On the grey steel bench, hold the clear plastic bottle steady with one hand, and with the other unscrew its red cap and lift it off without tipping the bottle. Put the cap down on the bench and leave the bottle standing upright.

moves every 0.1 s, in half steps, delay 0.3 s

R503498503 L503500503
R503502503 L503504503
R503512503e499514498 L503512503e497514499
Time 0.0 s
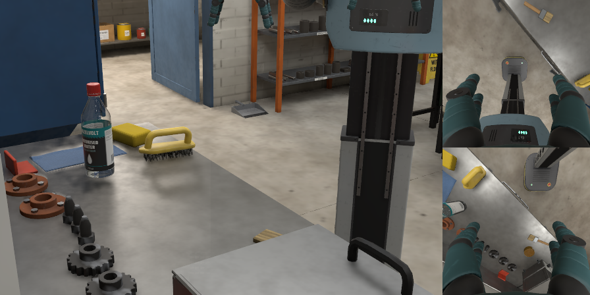C520 R511552598500600500597500477112t519434631i519566631m481566631r481434631e491510670 L585539568500600500403500523112t519566631i519434631m481434631r481566631e662488573

R503528501e499530498 L503528501e498530501
R503544501e499546498 L503544501e498546501
R503556501e500554500 L503558501e499554498
R503562501e498556501 L503562501e500556496
R503558503e498554501 L503558503e500554496
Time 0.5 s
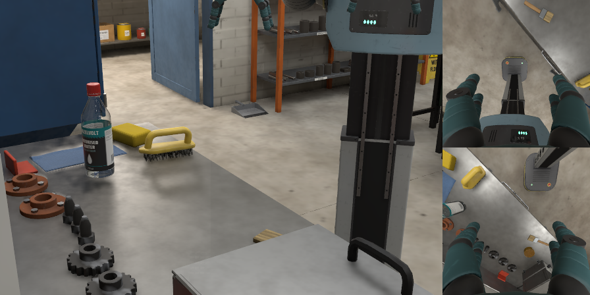C520 R511555598500600500597500477112t519434631i519566631m481566631r481434631e491514670 L585542568500600500403500523112t519566631i519434631m481434631r481566631e662491573

R503550503e500550500 L505550502e499550498
R503548503e500550500 L505548502e500550500
R503548503e500550500 L503548503e498552501
R503550501e499552498 L503550501e498552501
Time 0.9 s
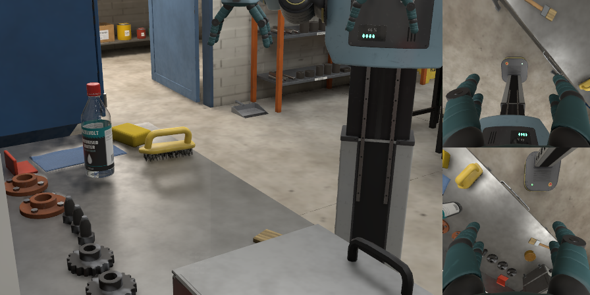C520 R511565598500600500597500477112t519434631i519566631m481566631r481434631e491523670 L585552568500600500403500523112t519566631i519434631m481434631r481566631e662501572

R503552501e499552498 L503552501e497552499
R503550501e499552498 L503550501e500552500
R503550503e500552500 L503552503e500554500
R503550503e500554500 L503552503e500554500
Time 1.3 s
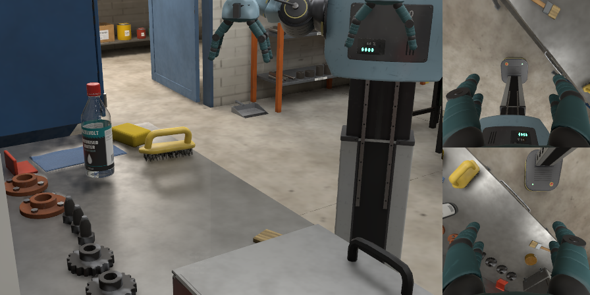C520 R511574598500600500597500477112t519434631i519566631m481566631r481434631e491532670 L585561568500600500403500523112t519566631i519434631m481434631r481566631e662509573

R503548503e500552500 L503550503e498554501
R503540501e501550497 L503540501e499552503
R503528501e501538497 L503526501e497538503
L503512501
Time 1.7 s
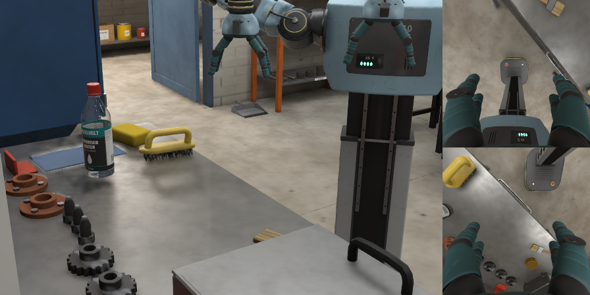C520 R511583598500600500597500477112t519434631i519566631m481566631r481434631e491541670 L585570568500600500403500523112t519566631i519434631m481434631r481566631e662519573

hold
hold
R495498504500502500500t500504500i500496500m500496500r500504500 L499504503497502503500t500495500i500505500m500505500r500495500
R483496505500504500500t500512500i500488500m500488500r500512500 L494510500494506507500t500491501i500507501m500507501r500493501
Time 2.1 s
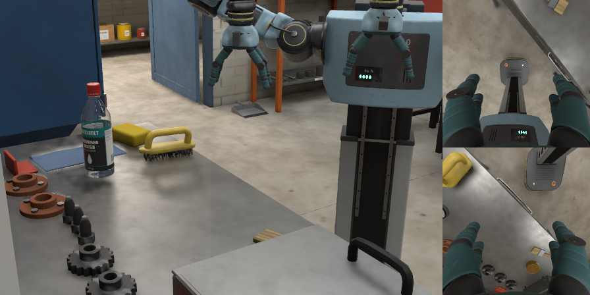C520 R511587598500600500597500477112t519434631i519566631m481566631r481434631e492546670 L585574568500600500403500523112t519566631i519434631m481434631r481566631e662523573

R462494509500510500500t500512500 L483518500491514514500t500491503i500514504m500514504r500486504
R442494512500514500500t500511500i500489500m500489500r500511500 L474524500487522520500t500497500i500503500m500503500r500497500
R421492517499520503500t500511499i500490499m500490499r500510499 L466530501484528526500t500498499i500502499m500502499r500498499
R407492520499524503500t500511500i500489500m500489500r500511500 L463534500483530528500t500500498
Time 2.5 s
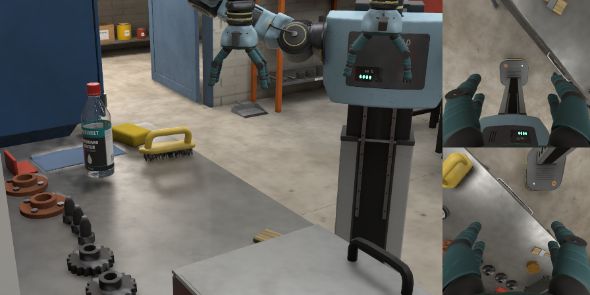C520 R509587598501600500597500475101t519442632i519559632m481559632r481441632e492546671 L584575568498600498403498525104t519560632i519439632m481439632r481561632e662523573

R397492522501526502500t500511500i500489500m500489500r500511500 L461536499481532529500t500498499i500501499m500501499r500499499
R393492523501526502500t500512500i500488500m500488500r500512500 L462536498481532529500t500497499i500503499m500503499r500497499
R391494524501526502500t500505500i500489500m500489500r500511500 L462536498482532531500t500489501i500517502m500517502r500483502
R390494522501526502500t500505500i500496500m500496500r500504500 L462536496482532531500t500499500i500502500m500502500r500498500
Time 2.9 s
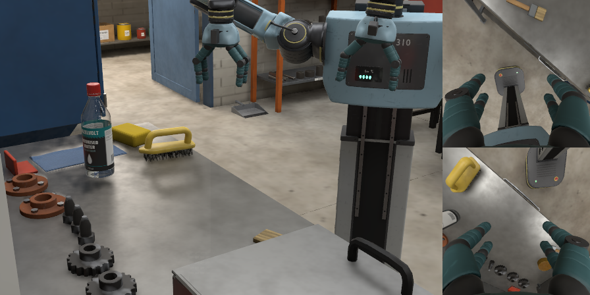C520 R496586601501600500593499464075t519456631i519547631m481547631r481454631e494546676 L578580567482598491410487541098t519557631i519443632m481443632r481557632e664526571

R392496522501528502500t500501500 L462536498482534531500
R392496522501528504500t500509499i500489499m500489499r500511499 L462536498482534531500
R392498522501528504500t500502500i500497500m500497500r500503500 L462536498484534530500
R392498522500526504500t500512498i500482497m500482497r500518497 L462536496484534530500
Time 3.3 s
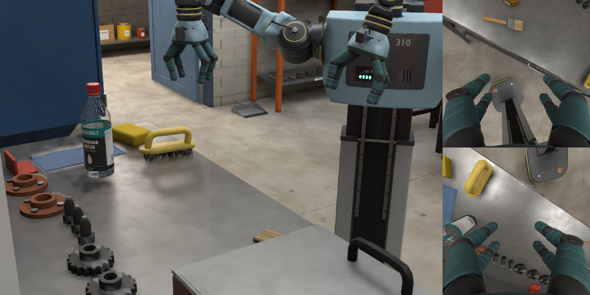C520 R477585604502600500587499450057t519464631i519537631m481537631r481463631e495545677 L570587567463592486422478559084t519551632i519451632m481451632r481549632e666529567

R392498522499526503500t500497500i500502500m500502500r500498500e482514471 L462536496485534532500e504530479
R390498522499526503500i500504500m500504500r500496500 L462536496485534532500
R390498522501528502500 L462536496485532532500
R390500522501528504500e485496446 L459538495485532532500
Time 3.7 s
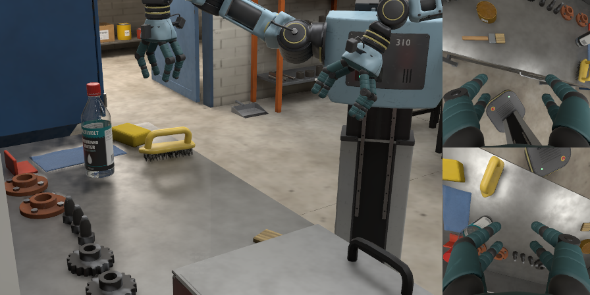C520 R458585608501600500578499437038t519472630i519527630m481527630r481473630e493546674 L562593566445583487441473576091t519554631i519446632m481446632r481554632e668534564

R392502522501528504500e485490435 L459538495486532534500
R396500520501526504500 L459540495486532534500
R406500518500524504500 L461538494486528534500
R416500516499520503500 L464536495486526529500
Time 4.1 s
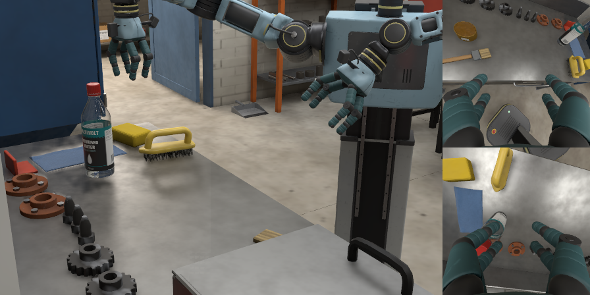C520 R439585612501600500566499425051t519466631i519533631m481533631r481467631e489547665 L555599565429570493462471588092t519554631i519446632m481446632r481554632e667541560

R438500512499514503500 L471528497490520523500
R458500508501510502500 L482518499493512516500
L492510501496506510500
hold
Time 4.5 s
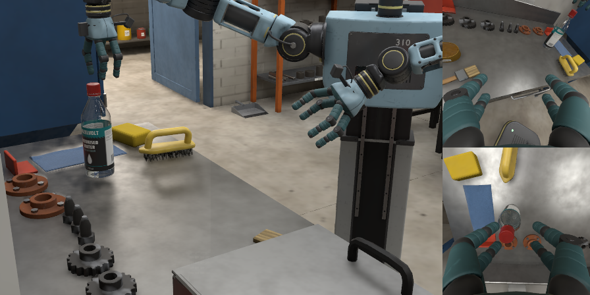C520 R423585615501600500556499417051t519466631i519534631m481534631r481466631e487546651 L547605565417555501483473595092t519554631i519446632m481446632r481554632e665551555

hold
L503498501
R503498503
hold
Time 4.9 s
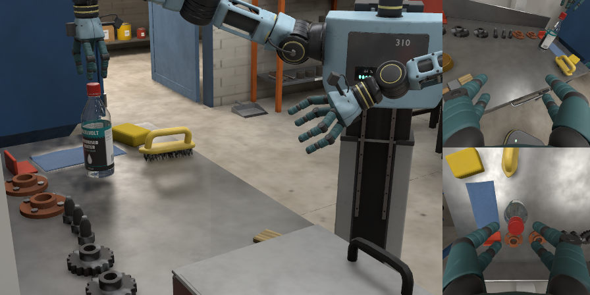C520 R419585616501600500553500415051t519466631i519534631m481534631r481466631e487547646 L545607564414551503489475596092t519554631i519446632m481446632r481554632e665556554

hold
hold
hold
hold
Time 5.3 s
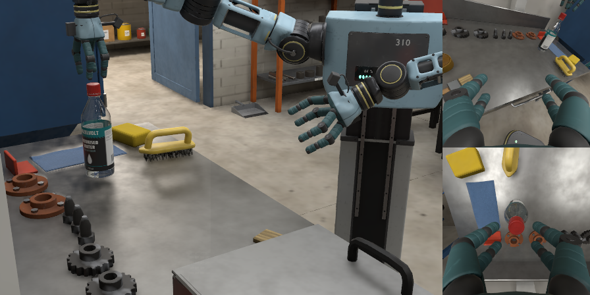C520 R418585616500600500553500415051t519466631i519534631m481534631r481466631e487547646 L545607564414551503488475596092t519554631i519446632m481446632r481554632e665556554

L506498504
hold
hold
hold
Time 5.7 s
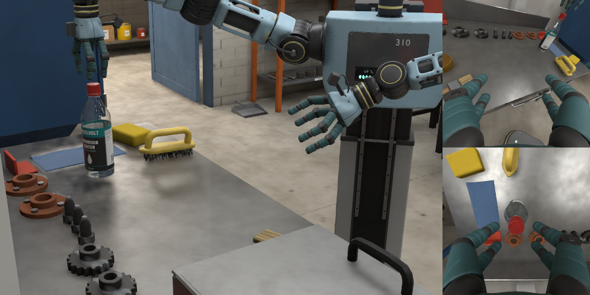C520 R418585616500600500553500415051t519466631i519534631m481534631r481466631e487547646 L545607564414551503488475596092t519554631i519446632m481446632r481554632e665556554

hold
R506508504t500511500i500489500m500489500r500511500
R506518504t500507499i500489498m500489498r500511498
R508532503499500503500t500503500i500496500m500496500r500504500
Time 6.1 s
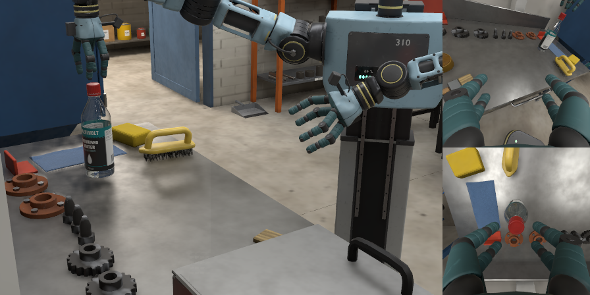C520 R418585616500600500553500415051t519466631i519534631m481534631r481466631e487547646 L545607565414551503488475596092t519554631i519446632m481446632r481554632e666556554

R508540503t500504500i500496500m500496500r500504500
R508540503
R506532504
R505518502t500507498i500488497m500488497r500512497
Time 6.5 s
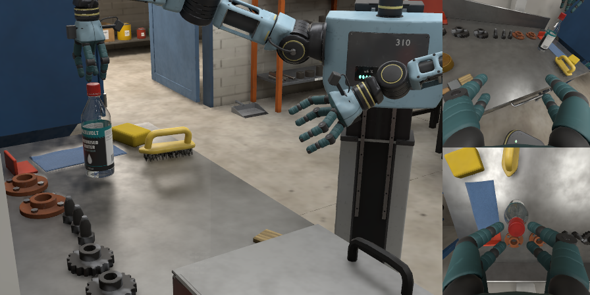C520 R419589616500600500553500415037t519472630i519526630m481526630r481474630e486548651 L545607565414551503488474596092t519554631i519446632m481446632r481554632e666556554

Rt500518494i500472489m500472489r500528489
Rt500505499i500492498m500492498r500508498 L503498501
Rt500494503i500509503m500509503r500491503
Rt500490504i500513504m500513504r500488504
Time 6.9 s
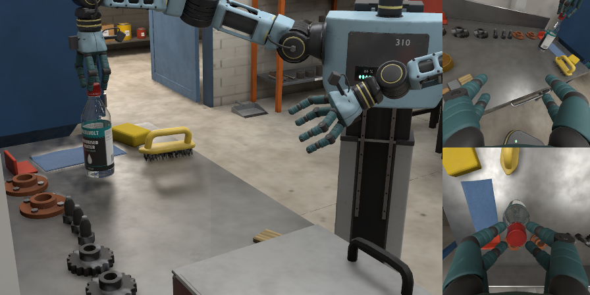C520 R419594616499600500553500415023t519480630i519519630m481519630r481481630e486550653 L545607565414551503488475596092t519554631i519446632m481446632r481554632e666556554

Ri500512503m500512503r500489503
Rt500498500i500505501m500505501r500496501
Rt500501499i500500499m500501500r500500499
R508498503i500498499m500498499r500502499
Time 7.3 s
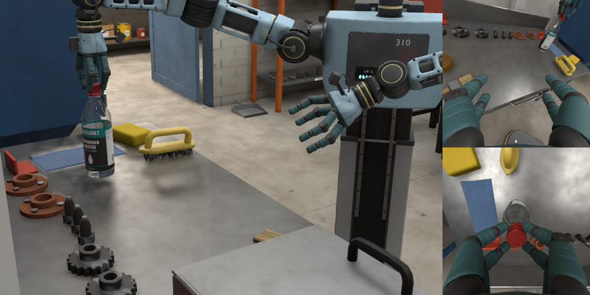C520 R419594616499600500553500415028t519477632i519522631m481521631r481478631e486550653 L545606565414551503488474596092t519554631i519446632m481446632r481554632e666555554

R509498505i500498500
Rm500498500r500501500
hold
hold
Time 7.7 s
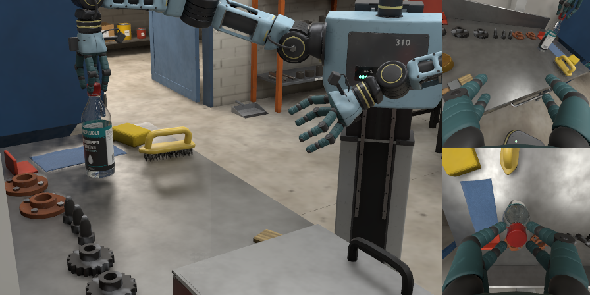C520 R419594616499600500553500415030t519477631i519523631m481524631r481477631e486550654 L545607565414551503488474596092t519554631i519446632m481446632r481554632e666555554

Rt500502500i500497500m500498500r500502500
Rt500505500i500495500m500495500r500505500
Ri500495500m500495500
Rt500505500i500495500m500495500r500505500
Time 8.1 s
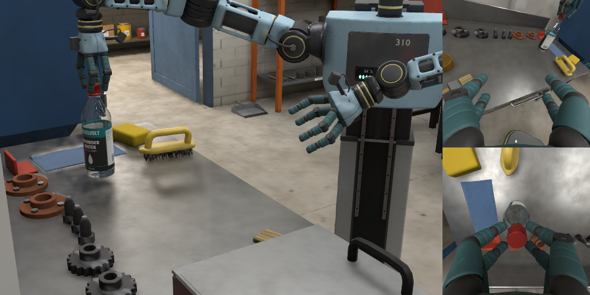C520 R419594616499600500553500415029t519478631i519522631m481522631r481477631e486550654 L545606565414551503488475596092t519554631i519446632m481446632r481554632e666555554

Rt500505500i500495500m500499500r500505500
Rt500505500i500495500r500505500
Rt500505500i500495500r500499500
Rt500505500i500495500r500499500
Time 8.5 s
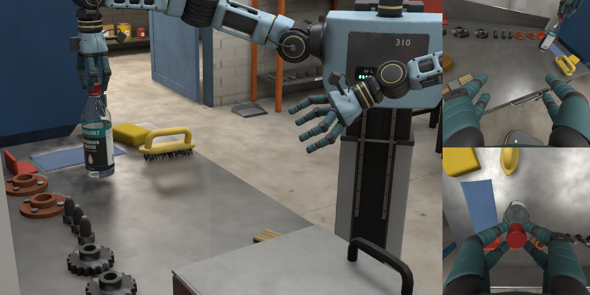C520 R419594616499600500553500415018t519483631i519517631m481519631r481482631e486550654 L545606565414551503488475596092t519554631i519446632m481446632r481554632e666555554

Rt500505500i500499499
Rt500505500
Rt500506497i500487495m500487496r500513496
Rt500516491i500471485m500471486r500529486
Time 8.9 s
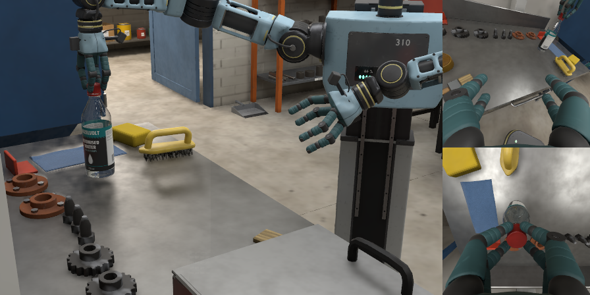C520 R419594616499600500553500415007t519489631i519513632m481519632r481482631e486550654 L545606565414551503488475596092t519554631i519446632m481446632r481554632e666555554

Rt500522485i500463475m500461476r500537477
R507488501t500516490i500473483m500469483r500530483 L503500501
R513478499t499511494i500478486m500473485r500529484 L502500499502500499500
R534472488i500476484m500472484r500530483 L500504500501502502500
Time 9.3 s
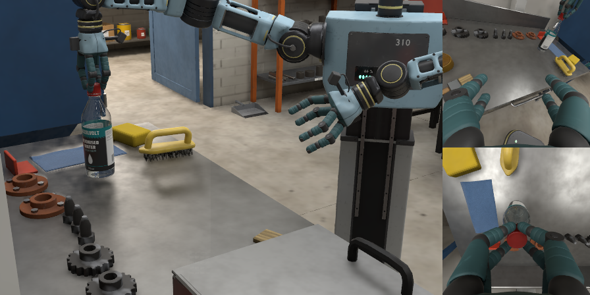C520 R419594616499600500553500415000t519494629i519506629m481516631r481485631e486550654 L545607565414551503488474596092t519554631i519446632m481446632r481554632e666555554

R562472473t498513492i500472480m500468481r500534479 L496506500500504504500
R588476461t499515490i500469476m500465477r500537475 L491512499495506509500
R602484455500502500500t499517489i500467474m500463475r500539473 L487514499494508513500
R607490451 L483520500491510516500
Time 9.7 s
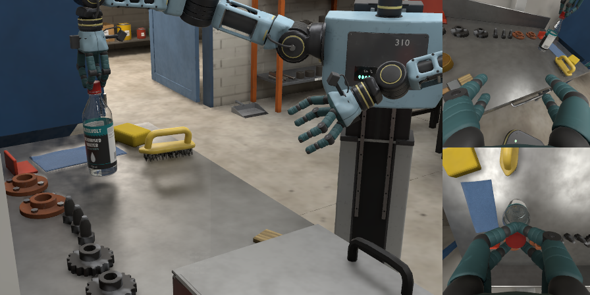C520 R421592615499600500553500415000t520498627i519505629m481514630r481485631e487549657 L545607564414550504489474596092t519554631i519446632m481446632r481554632e665556554

R609494450t498516490 L478522498491512521500
R608496448 L474524500489512522500
R608496448i500466473e505494507 L473524498489512522500
R608496448 L472524500489512522500
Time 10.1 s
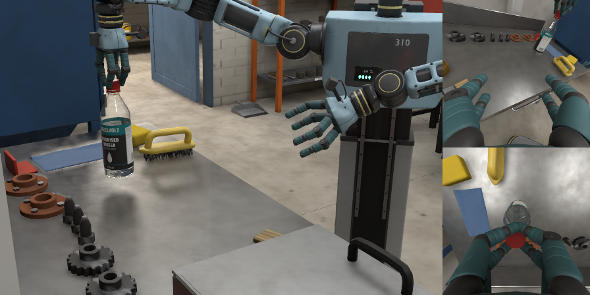C520 R438590606498600500552501415000t520499626i519506630m481513630r481485631e489546664 L542610564411544507496477597092t519554631i519446632m481446632r481554632e664564552

R608496448 L471526499490510523500
R608496448499502498500i500465472 L470526499490510523500
R608496448 L470524499488508524500
R608494448 L470522499487508522500
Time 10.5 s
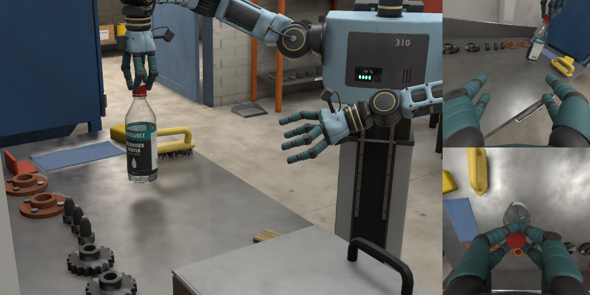C520 R455590597498600500552501415000t520499626i519507630m481513630r481486631e490545665 L536614564406533511506483598092t519554631i519446632m481446632r481554632e661576552

R608494448 L468522502487506522500
R608496448 L467520503487506522500
R606496447 L463518504487506522500e460544518
R608496446497502497500 L457514504490504517500
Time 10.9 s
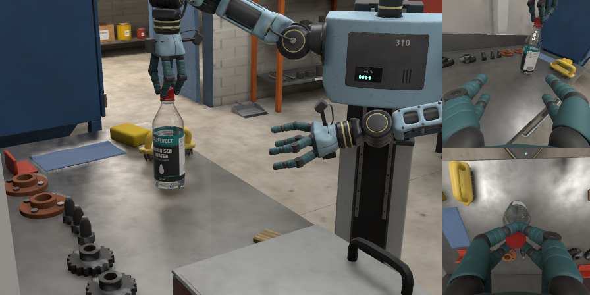C520 R473590587498600501551502414000t520499626i519507630m481513630r481486631e491541661 L530618563403521515513490599092t519554631i519446632m481446632r481554632e657588554

R608496446 L449510507
R608496446 L450508509497500503500
R606496447 L454504510
R597504452e525472438 L464502508
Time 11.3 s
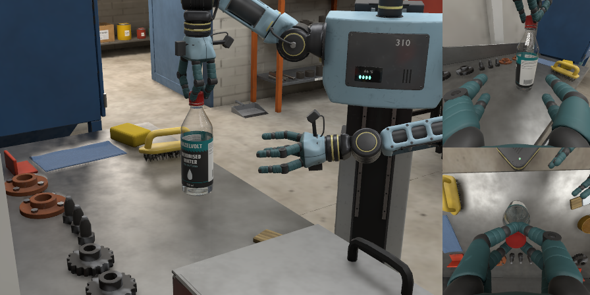C520 R490590578498600501551501414000t520499626i519507630m481513630r481486631e494534653 L523621564402511517517499599092t519554631i519446632m481446632r481554632e649594557

R581512459 L473500507
R556518473 L481500506
R529518486 L487500505
R513512495 L491498506
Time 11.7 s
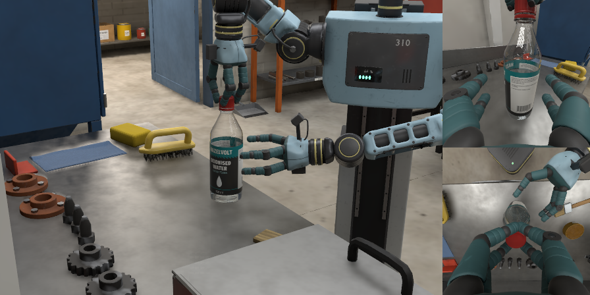C520 R507591569498600500550501414000t520499626i519507630m481513630r481486631e499528644 L515622565402510517517500598092t519554631i519446632m481446632r481554632e642594559

R504504500
L501498504
hold
hold
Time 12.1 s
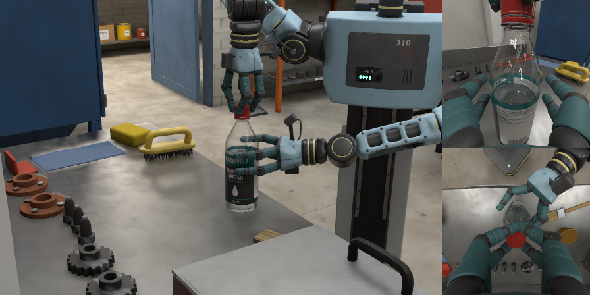C520 R512594566499600500550500414000t520499626i519507630m481513630r481486631e500527641 L512622565402510517517500599092t519554631i519446632m481446632r481554632e639594560

Lt500498500i500501500m500501500r500499500
Lt500495500i500504500m500504500r500496500
hold
Lt500495500i500504500m500504500r500496500
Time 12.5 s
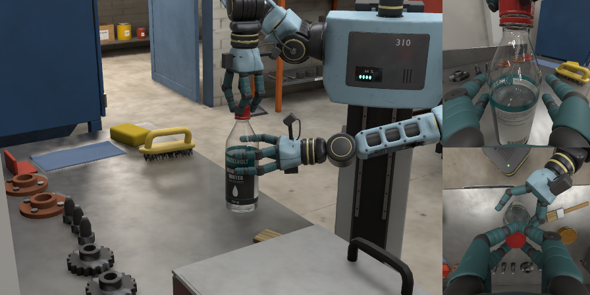C520 R512594566499600499551500414000t520499626i519507630m481513630r481486631e500527641 L512623565402510517517500599092t519554631i519446632m481446632r481554632e639594560

L503498501t500495500i500504500m500504500r500496500
Lt500495500i500504500m500504500r500496500
Lt500495500i500504500m500504500r500496500
Lt500495500i500504500m500504500r500496500
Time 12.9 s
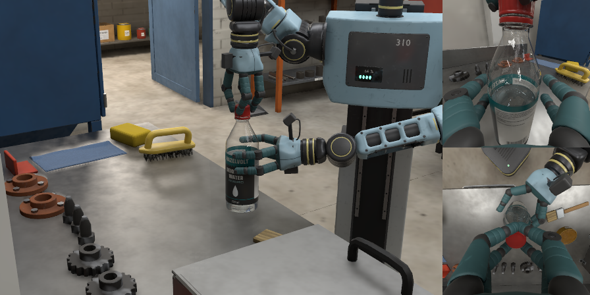C520 R512594566499600499551500414000t520499626i519507630m481513630r481486631e500528641 L512623566402511517517500599082t519548631i519450631m481450631r481550631e639594560

Lt500495500i500504500m500499500r500496500
Lt500495500i500499500r500496500
Lt500499500r500496500
Lr500496500
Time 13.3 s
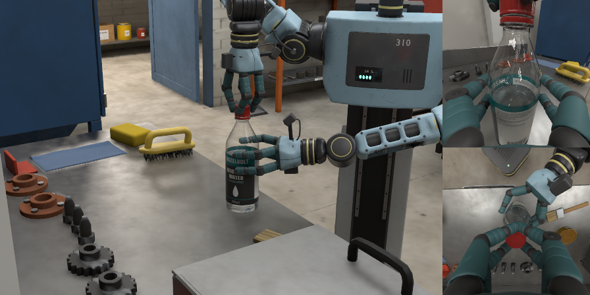C520 R512594566499600499551500414000t520499626i519507630m481513630r481486631e500528641 L512623565402511517517500599072t519542631i519454631m481453631r481546631e639594560

Lt500501500r500496500
Lr500496500
Lr500496500
Lr500496500
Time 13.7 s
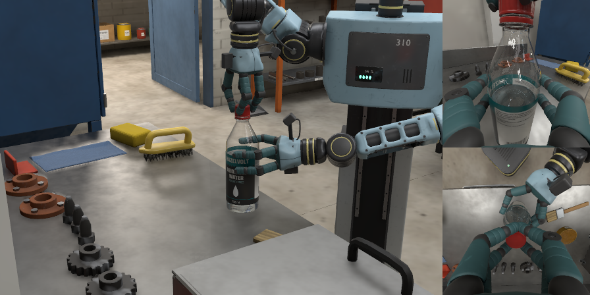C520 R512594566499600499551500414000t520499626i519507630m481513630r481486631e500528641 L512622565402511517517500599072t519541631i519452631m481451631r481541631e639594560

Lt500498500i500502500m500502500r500498500
Lt500483498i500526498m500526499r500475495
Lt500469493i500547489m500548490r500456484
Lt500463488i500557480m500558481r500447474
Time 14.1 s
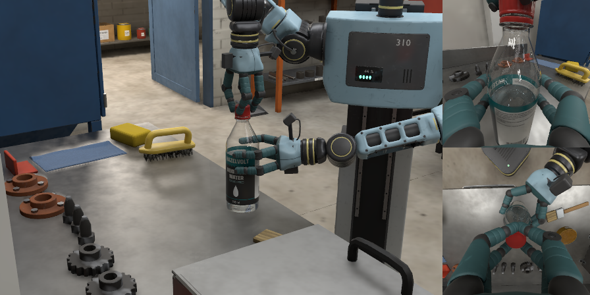C520 R512594566499600499551500414000t520499626i519507630m481513630r481486631e500528641 L512622565402511517517500599073t519541631i519452631m481451631r481539631e639594560

Lr500448475
hold
Lr500450476
hold
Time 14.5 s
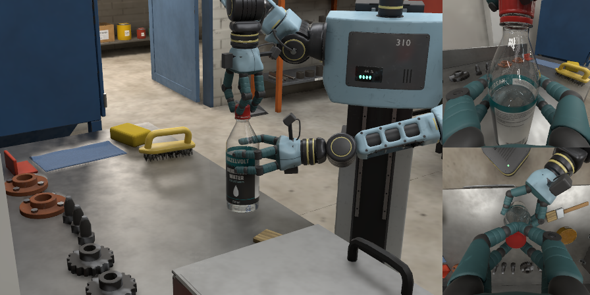C520 R512594566500600499550500414000t520500626i519506630m481513630r481486631e500528641 L512622565402511517517500599063t519536630i519457631m481455632r481534631e639594560

Ri500466472
hold
Rt498507497i500471480m500470482r500532480
Rt498485505i500508500m500508499r500494499
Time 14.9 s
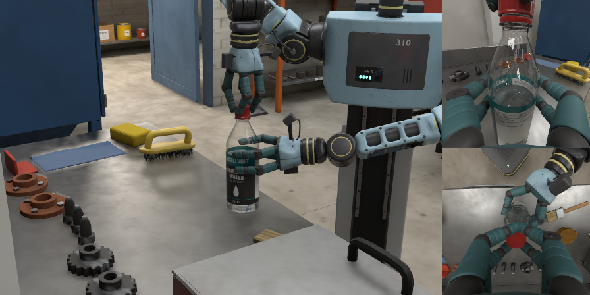C520 R512594566499600499550500414000t520500626i519507630m481513630r481486631e500527641 L512622565402511517517500599063t519536630i519457631m481455632r481534631e639594560

Rt498480505m500507498r500493498
Rt498479505i500508500r500493498
Rt498479503i500509500m500507498r500493498
Rt500481500i500509500m500510499r500489500
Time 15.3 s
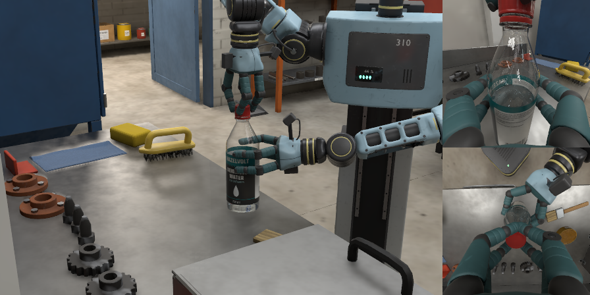C520 R512594566499600499550500414000t520495627i519507629m481516630r481483631e500528641 L512622565402511517517500599063t519536630i519457631m481455632r481534631e639594560

R503502503t500490500i500511501m500512501r500493502
Rt501498499i500513501m500506502
Rt501503500i500511502m500501503
R503498501i500507501m500498502r500500501
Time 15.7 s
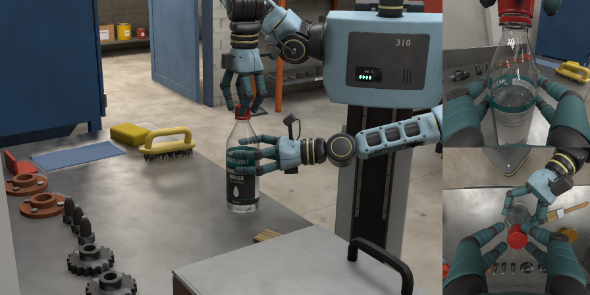C520 R512594566499600500551500414033t518468631i519517629m481526628r481474629e500528641 L512623565402511517517500599063t519535630i519456631m481455632r481534631e639594560

hold
Rt500501500i500501500
hold
hold
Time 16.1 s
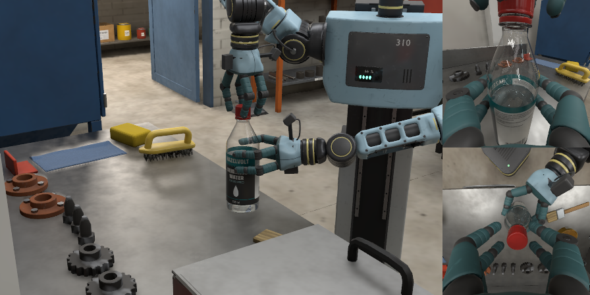C520 R512595566499600500551500414043t519470631i519528631m481529631r481471631e499528641 L512623565402511517517500599063t519535630i519456631m481455632r481534631e639594560

R503496501t500505500i500495500m500496500r500505500
R503496501502500499500
Rt500505500i500495500m500496500r500505500
Rt500505499i500493499m500493499r500508499
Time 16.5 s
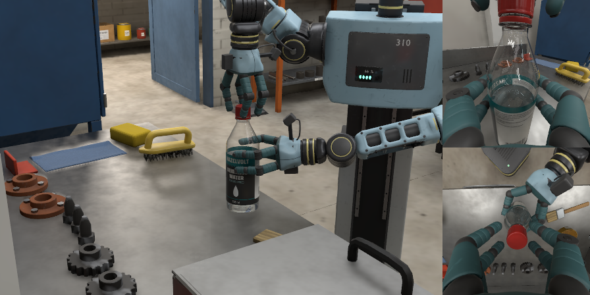C520 R512595566499600500551500414042t519470631i519529631m481528631r481471631e500528641 L512623565402511517517500599063t519535630i519456631m481455632r481534631e639594560

Rt500517494i500475491m500475491r500525491
Rt500506498i500492498m500492498r500508498
Rt500497502i500505502m500505502r500494502
Rt500503503i500494501m500494502r500507501
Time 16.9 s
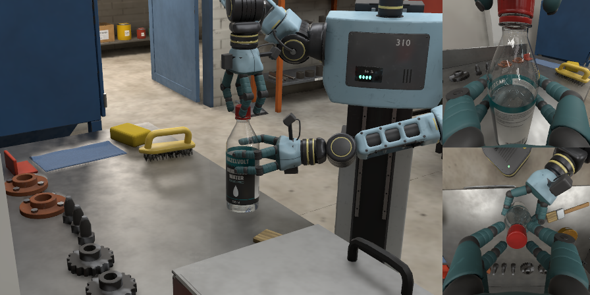C520 R512594566500600500551500414028t519477631i519522631m481522630r481479631e500527640 L512623565402511517517500599063t519535630i519456631m481455632r481534631e639594560

Rt500508502i500479490m500490502r500521492
Ri500477489m500490502
R503498503i500482490m500490501r500518491
Rt499506499i499485492m500487499r501517491
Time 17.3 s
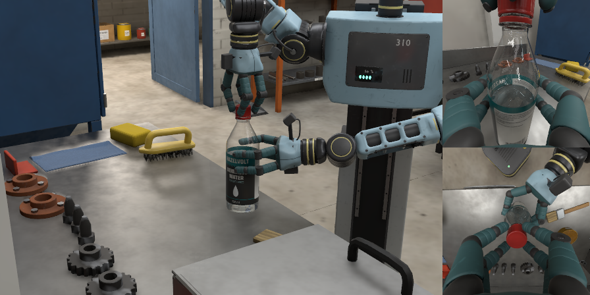C520 R512594566500600500551500414015t519484631i519514630m481517631r481485631e500527640 L512622565402510517517500599063t519536630i519456631m481455632r481534631e639594560

Rt499508498i499486493r501517492
Rt499510497i499487493r501517492
Rt499511496i499487494m500487497r502516492
Rt499511495i498487494r502516493
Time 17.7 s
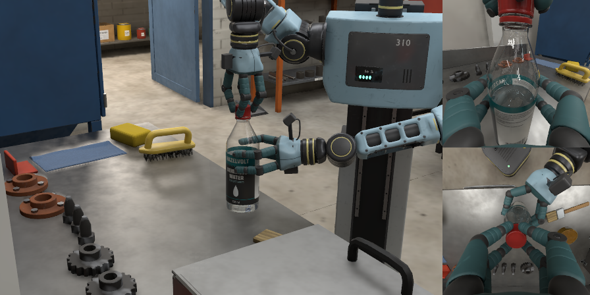C520 R512594566500600500550500414006t519489632i519511629m481514635r481486630e500527641 L512622565402511517517500599063t519536630i519456631m481455632r481534631e639594560

hold
hold
R503498503502488499500 Lt500467490
R503498503502478499500
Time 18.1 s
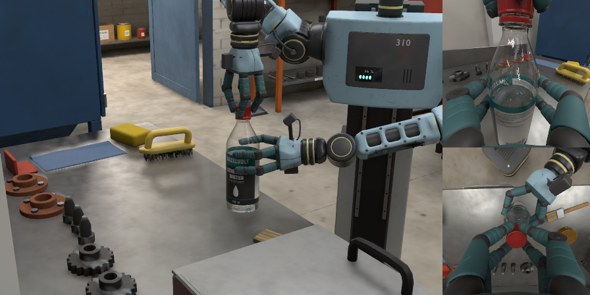C520 R512594566500600500550500414005t519490632i519512629m481515636r481486630e500527641 L512623565402510517517500599063t519535630i519456631m481455632r481534631e639594560

R503498503502468499500
R503498503500466500500
R503498503500464500500t499499500
R503498503502464499500t498498500m500489497
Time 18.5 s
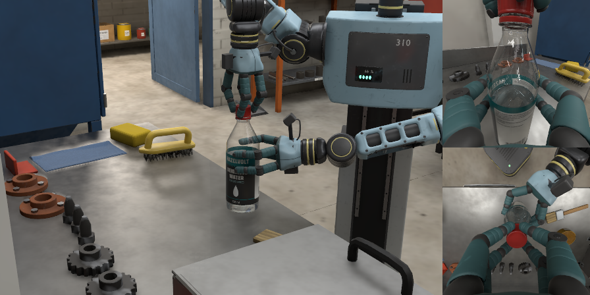C520 R512594566500600500557500418005t519491631i519512629m481514636r481486630e499528641 L512623565402510517517500599063t519536630i519456631m481455632r481534631e639594560

R503500503502462499500t497497499m500491497
R503500503502462499500t495498499i500486493m501494498
R504500505502464499500t494499499m501495499r501517493
R504498505502466499500t493499499i500488494m502496499r501518492
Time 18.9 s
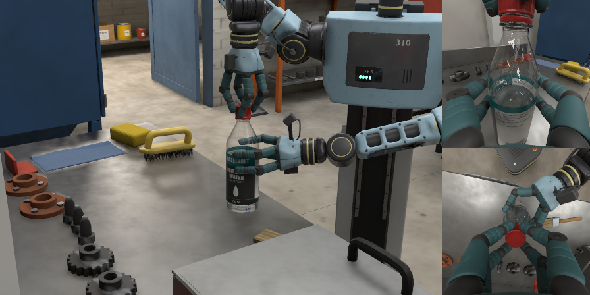C520 R512594565500600499572500430005t520490631i519511629m481510635r481486630e498529641 L512622566402510516516500599063t519536630i519457631m481455632r481534631e640595560

R504498505503466501500
R503498503503466501500
R503498503502466499500t500499502
R504498505502466499500t500497504i500492496
